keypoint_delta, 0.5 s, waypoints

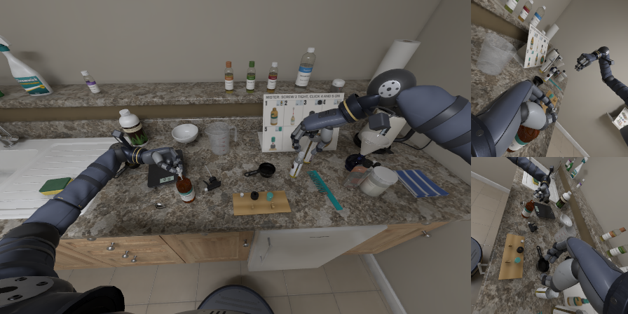R 219 325 360, 0 100 0, -91 0 42, 30, tips 15 25 124, 23 69 125, 7 70 125, -10 40 66, -22 39 60. L -203 415 362, 72 19 -67, -68 -2 -74, 1, tips 15 -34 125, 16 -57 126, 7 -44 67, -10 -42 59, -22 -40 53. Base. Head 8 45. Camera 1517, 0 71 71, 100 0 0

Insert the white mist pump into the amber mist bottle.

R500500500496500501505500498t500500500m500500500r500500499l500500500 L500532499502501504496501497t500496499i500504499m500500500r500500500l500501501 B500500500 E500500
